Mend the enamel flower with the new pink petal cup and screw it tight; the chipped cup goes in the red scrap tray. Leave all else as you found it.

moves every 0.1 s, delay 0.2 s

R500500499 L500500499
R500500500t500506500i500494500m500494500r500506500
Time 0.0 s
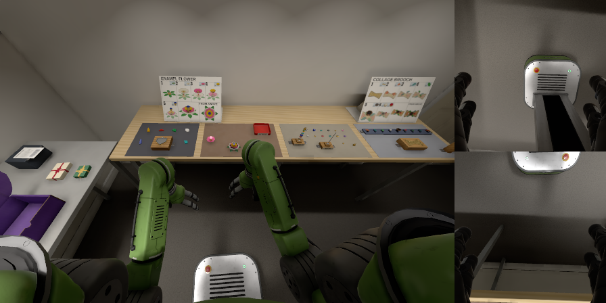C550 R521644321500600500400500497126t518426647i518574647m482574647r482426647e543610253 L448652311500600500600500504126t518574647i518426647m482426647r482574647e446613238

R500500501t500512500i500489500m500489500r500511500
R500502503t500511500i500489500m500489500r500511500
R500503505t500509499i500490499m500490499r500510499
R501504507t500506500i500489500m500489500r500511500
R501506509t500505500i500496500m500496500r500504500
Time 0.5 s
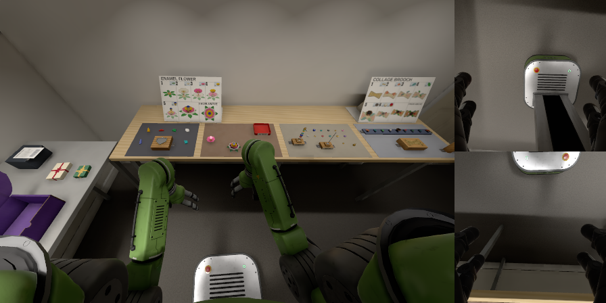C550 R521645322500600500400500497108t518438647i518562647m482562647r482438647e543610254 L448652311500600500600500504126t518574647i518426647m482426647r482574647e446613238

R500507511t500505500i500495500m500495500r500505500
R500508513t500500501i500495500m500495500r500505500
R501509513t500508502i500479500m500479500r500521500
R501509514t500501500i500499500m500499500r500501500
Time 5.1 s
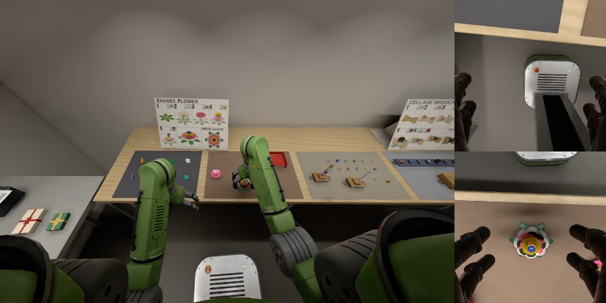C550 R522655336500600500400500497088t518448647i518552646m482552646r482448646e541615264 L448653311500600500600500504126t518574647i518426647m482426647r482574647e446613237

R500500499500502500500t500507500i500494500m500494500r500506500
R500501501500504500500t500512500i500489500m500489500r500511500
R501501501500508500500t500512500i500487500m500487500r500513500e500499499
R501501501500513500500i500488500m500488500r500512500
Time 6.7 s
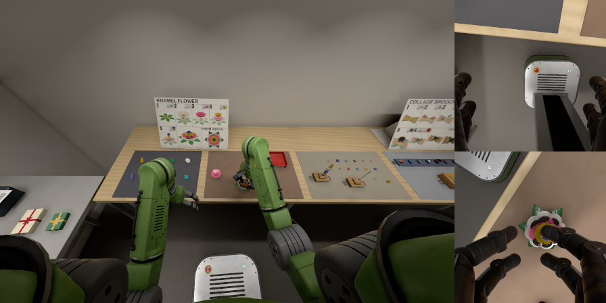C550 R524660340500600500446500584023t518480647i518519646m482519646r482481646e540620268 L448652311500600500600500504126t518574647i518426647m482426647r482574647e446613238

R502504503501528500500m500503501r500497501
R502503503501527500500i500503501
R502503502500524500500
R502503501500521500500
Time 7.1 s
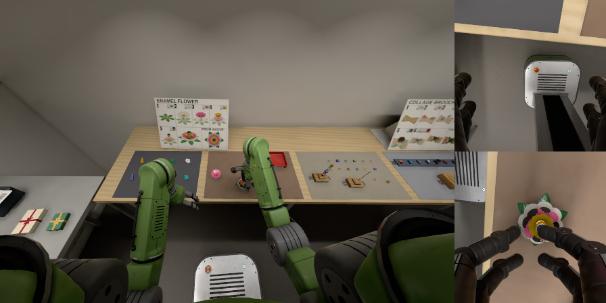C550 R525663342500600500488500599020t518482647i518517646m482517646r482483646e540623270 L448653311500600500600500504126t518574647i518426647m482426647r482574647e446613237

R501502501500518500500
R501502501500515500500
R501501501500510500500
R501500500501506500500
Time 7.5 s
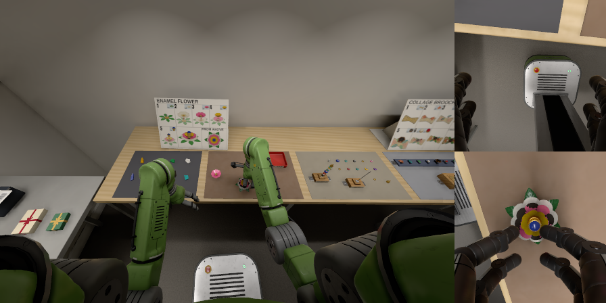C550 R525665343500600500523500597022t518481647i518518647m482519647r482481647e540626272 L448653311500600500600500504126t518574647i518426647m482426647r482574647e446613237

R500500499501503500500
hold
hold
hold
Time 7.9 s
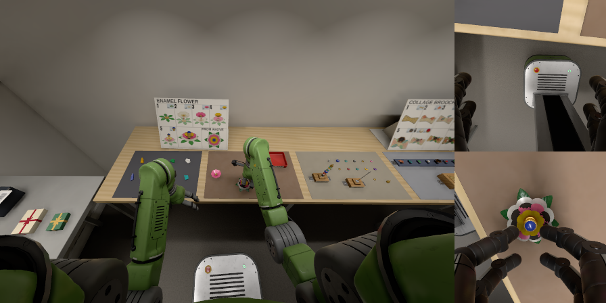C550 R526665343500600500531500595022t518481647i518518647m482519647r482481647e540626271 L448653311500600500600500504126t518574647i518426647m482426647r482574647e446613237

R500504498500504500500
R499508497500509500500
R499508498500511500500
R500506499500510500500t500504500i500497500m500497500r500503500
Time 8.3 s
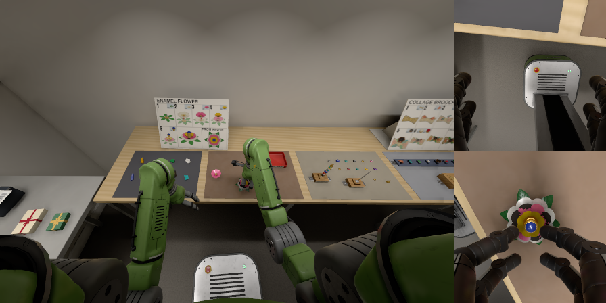C550 R526666343500600500535500594022t518481647i518518647m482519647r482481647e540627271 L448653311500600500600500504126t518574647i518426647m482426647r482574647e446613238

R501503499500506500500t500506500i500495500m500495500r500505500
Rt500506500i500495500m500495500r500505500
Rt500506500i500495500m500495500r500505500
Rt500501500i500499500m500495500r500505500
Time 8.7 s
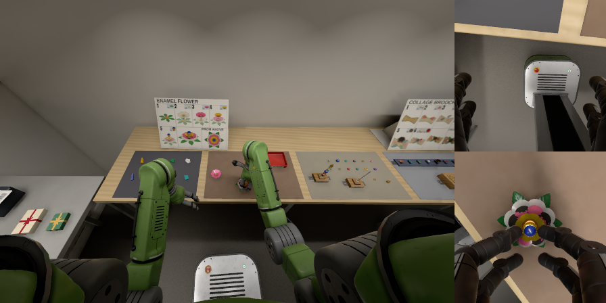C550 R525669343500600500546500589015t518485647i518516647m482516647r482484647e540629271 L448653311500600500600500504126t518574647i518426647m482426647r482574647e446613237

R500500499t500505498i500493497m500495498r500505498
Rt500509496i500487494m500490495r500510495
Rt500513494i500482492m500486493r500514493
Rt500510495i500486494m500492496r500508496
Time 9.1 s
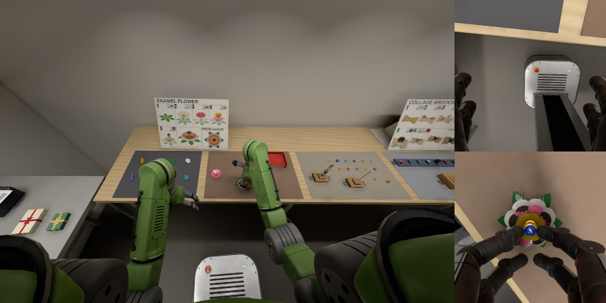C550 R525669343500600500546500589012t518487647i518514647m482510646r482490646e540629271 L448653311500600500600500504126t518574647i518426647m482426647r482574647e446613238

R500502499t500506498i500494498m500499500r500501500
R500505499500498500500t500503499
R501505500499489500500
R501505502499477500500
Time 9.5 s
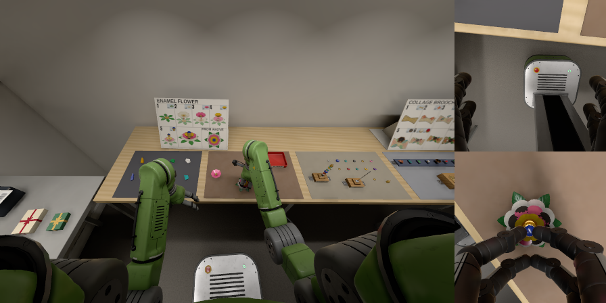C550 R525668343500600501546499589005t518489646i518511645m482507644r482493644e540629271 L448653311500600500600500504126t518574647i518426647m482426647r482574647e446613238

R501505505499462500500
R501505507500449499500
R499505507500442499500
R497505507500441499500
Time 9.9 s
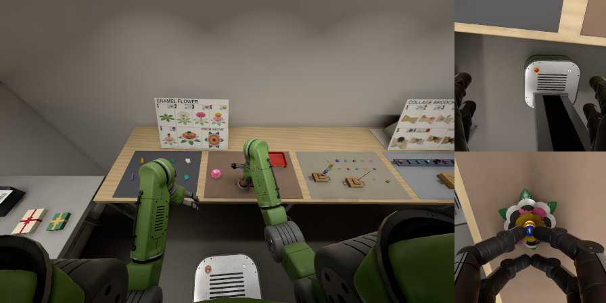C550 R526668346499600501495499600006t518489646i518510644m482507644r482493644e540627273 L448653311500600500600500504126t518574647i518426647m482426647r482574647e446613238

R495505506499441499500
R494505505500441499500
R492505503500441499500
R492505501500441499500
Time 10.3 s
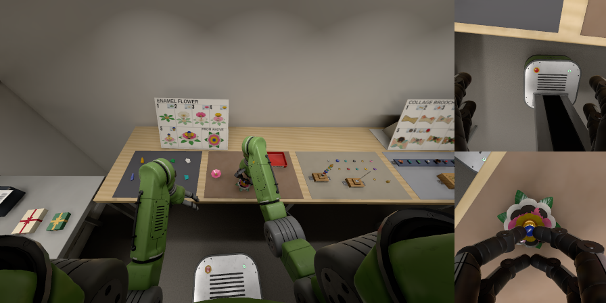C550 R524668349499600500421499561006t519489646i518511644m482507644r482493644e539623276 L448653311500600500600500504126t518574647i518426647m482426647r482574647e446613238

R491505499500441500500
R491505497500441500500
R492505495500441500500
R493505494500441500500
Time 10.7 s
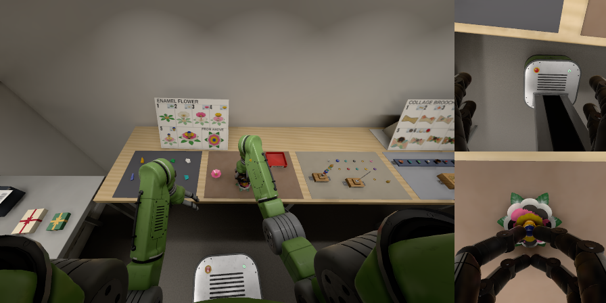C550 R521668350500600500401500489006t519489646i518511644m482507644r482493644e539621277 L448653311500600500600500504126t518574647i518426647m482426647r482574647e446613238

R494505492500441500500
R495505490501441500500
R497505490500441500500
R499505489500441500500t500505498i500497500m500499499r500501499
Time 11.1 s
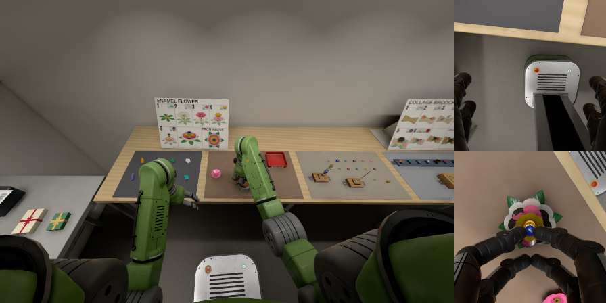C550 R517668348500600500453500412006t519489646i518511644m482507644r482493644e538617274 L448653311500600500600500504126t518574647i518426647m482426647r482574647e446613238

R501505489500441501500
R503505489500441501500
R505505490499441500500
R507505491499441500500
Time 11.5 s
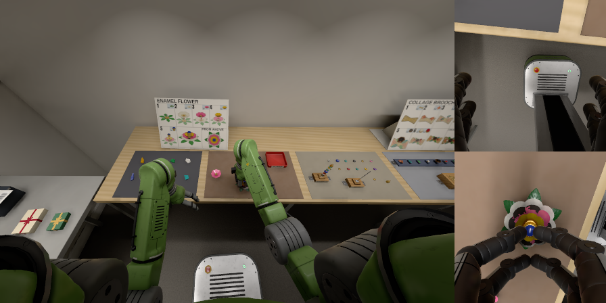C550 R517668344500600501526501404006t519489645i518511645m482507644r482493644e538615272 L448653311500600500600500504126t518574647i518426647m482426647r482574647e446613238

R508505493499441500500
R509505494499441500500e504500493
R510505496499441501500e503503495
R510505498499443501500e503503497
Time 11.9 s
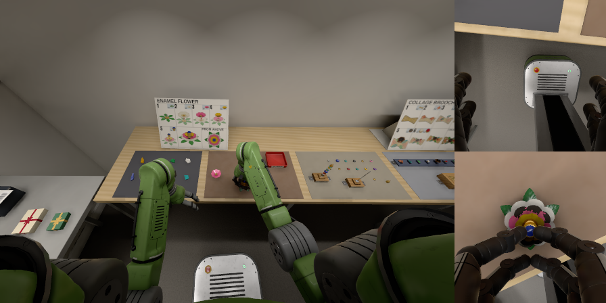C550 R520668341501600501595500468006t519489645i518511645m482507644r482493644e540612267 L448653311500600500600500504126t518574647i518426647m482426647r482574647e446613238

R508505500499454500500e502501499
R505505500499468500500
R503503500499483500500
R502501499t500503499i500497500
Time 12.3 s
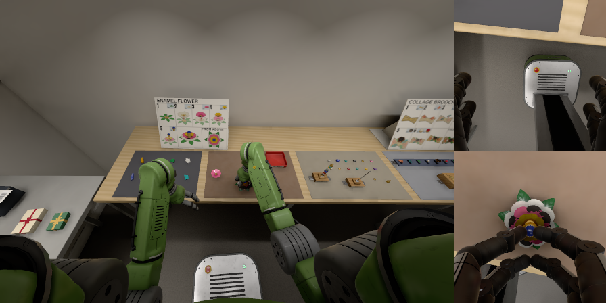C550 R522668341500600501596500529006t519489645i518511645m482507644r482493644e541612266 L448652311500600500600500504126t518574647i518426647m482426647r482574647e446613238

R501501499t500501500i500499500m500499500r500501500
Rt500499500i500501500m500501500r500499500
Rt500499500i500502500m500502500r500498500
Rt500498500i500503500m500502500r500498500
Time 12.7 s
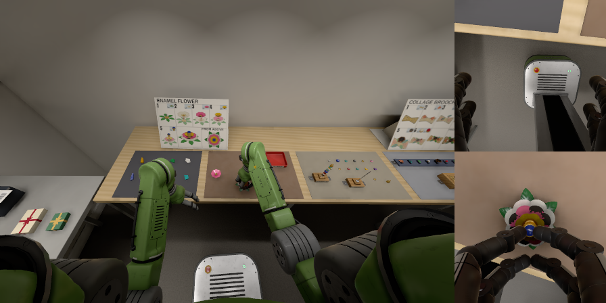C550 R523668341500600501592500538006t519489646i518511645m482507644r482493644e541611266 L448652311500600500600500504126t518574647i518426647m482426647r482574647e446613238

Rt500497500i500503500m500503500r500497500
Rt500496500i500504500m500503500r500497500
Ri500504500m500503500r500497500
Rt500498500i500502500
Ri500500501m500503501r500497501
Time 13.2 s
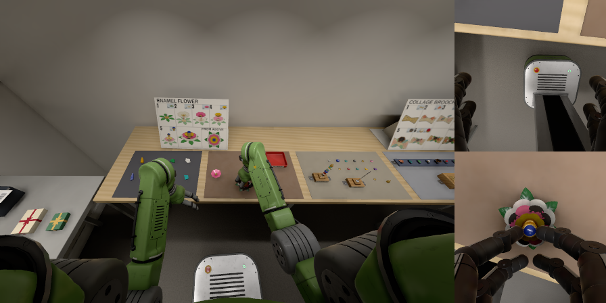C550 R523668341500600500592500538014t519485646i518515645m482511644r482489644e541611266 L448652311500600500600500504126t518574647i518426647m482426647r482574647e446613238

R500499499500501500500t500499501i500501502m500504502r500496502
R498499498500510500500t500498501m500505502r500495502
R496499498500523500500i500502501
R494498498500539500500m500503501r500497501
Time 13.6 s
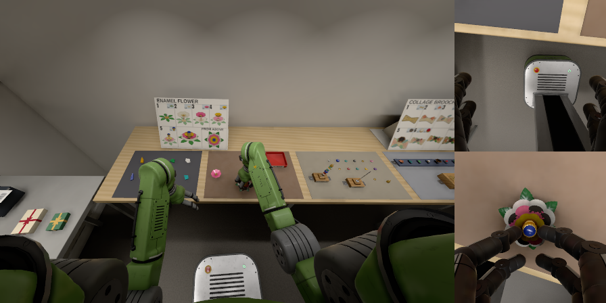C550 R523668341500600500594500533018t519483646i518517646m482515646r482485646e541612266 L448652311500600500600500504126t518574647i518426647m482426647r482574647e446613238

R492498499500551500500
R492499501500557500500
R492499502500558500500m500501500r500499500
R493499504500558500500
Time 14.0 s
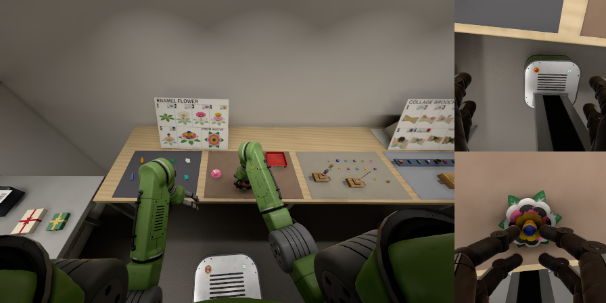C550 R520668341500600500597500475020t519482647i518518647m482518646r482482646e540614267 L448653311500600500600500504126t518574647i518426647m482426647r482574647e446613238

R494499505500558500500
R495499507500558500500
R497499508500558500500
R499500508500559500500
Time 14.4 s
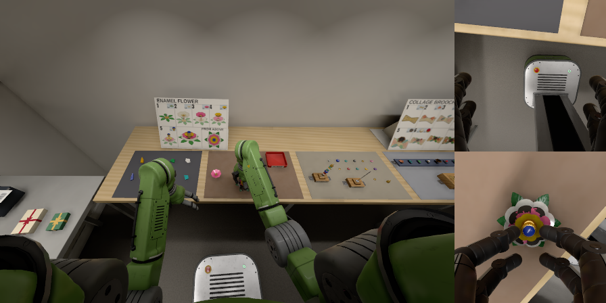C550 R517667344500600500534500406020t519482647i518518647m482518646r482482646e538619271 L448653311500600500600500504126t518574647i518426647m482426647r482574647e446613238

R501500507500558500500
R503499507500558500500
R505499507500558500500
R507499506500559500500
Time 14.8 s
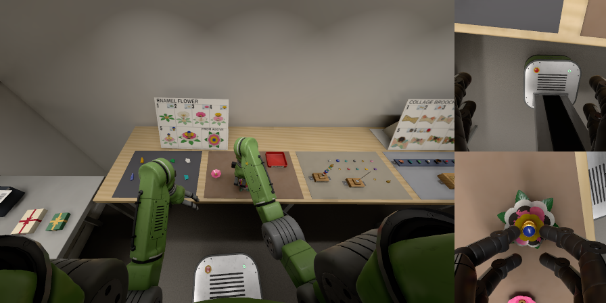C550 R517668347500600500451500413020t519482647i518518647m482518646r482482646e538622275 L448653311500600500600500504126t518574647i518426647m482426647r482574647e446613237

R508499505500558500500
R508499503500558500500
R509500500500558500500
R509500498500558500500
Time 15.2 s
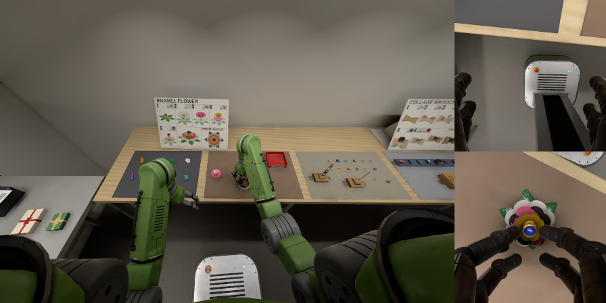C550 R520667349500600500404500471020t519482647i518518647m482518646r482482646e538625277 L448653311500600500600500504126t518574647i518426647m482426647r482574647e446613237

R509499497500558500500
R508499495500558500500e503504498
R507500493500558500500e503500495
R506500492500558500500e503499494
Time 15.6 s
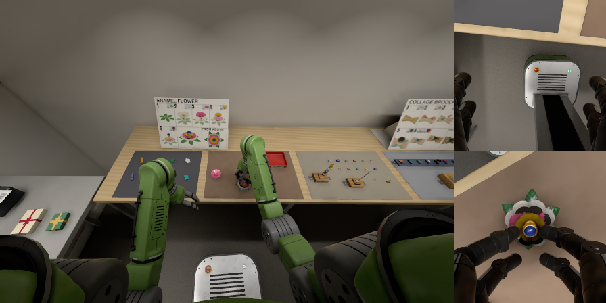C550 R524667348500600500422500563020t519482647i518518647m482518646r482482646e539629277 L448653311500600500600500504126t518574647i518426647m482426647r482574647e446613237

R504500491500558500500
R502500490500558500500
R500500490499556500500
R499500493499545500500
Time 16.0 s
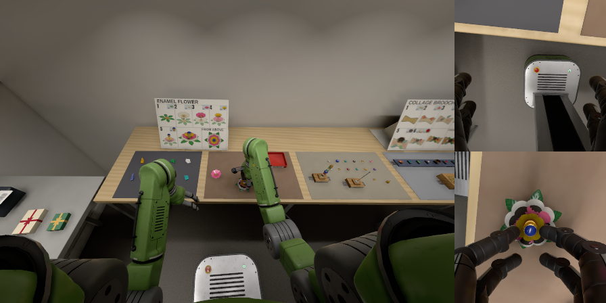C550 R526668346500600500487499599020t519482647i518518647m482518646r482482646e540630274 L448653311500600500600500503126t518574647i518426647m482426647r482574647e446614237

R499500495500531500500
R500501497500516500500
R500500498500505500500
hold
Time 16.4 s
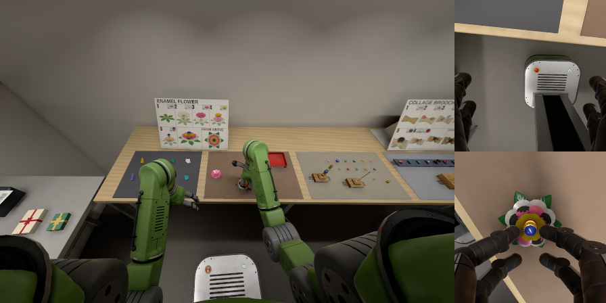C550 R525669343500600500545500589020t519482647i518518647m482518646r482482646e540633272 L448653311500600500600500504126t518574647i518426647m482426647r482574647e446614237

hold
R501501499500500500500
R501501500t500503500i500497500m500498500r500502500
Rt500505500i500495500m500495500r500505500
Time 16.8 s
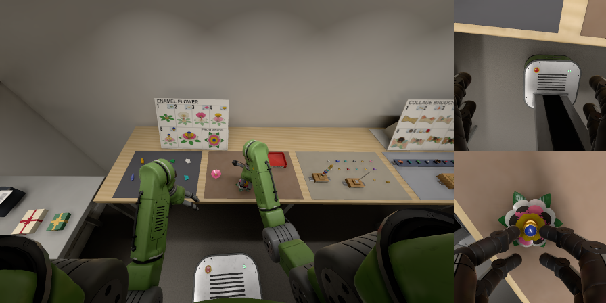C550 R525669343500600500546500589020t519482647i518518647m482518646r482482646e540633272 L448653311500600500600500504126t518574647i518426647m482426647r482574647e446614237

Rt500505500i500495500
Rt500502500i500495500m500495500r500505500
Rt500499500i500499500m500495500r500505500
Rt500503499i500496498m500498499r500502499
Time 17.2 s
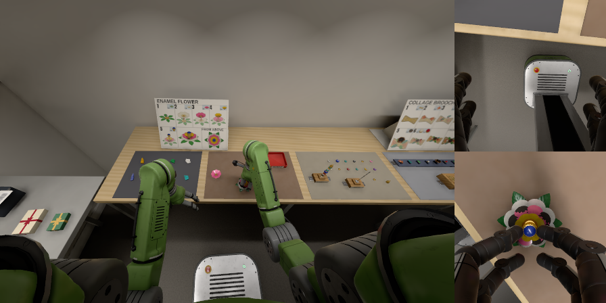C550 R525669343500600500546500589014t519485647i518515647m482514646r482486646e540634273 L448653311500600500600500504126t518574647i518426647m482426647r482574647e446614237

Rt500507497i500491496m500494497r500505497
Rt500510496i500487494m500491495r500509495
R500500499t500510496i500486495m500490496r500510496
R500501499t500506498i500492497m500499500r500502500
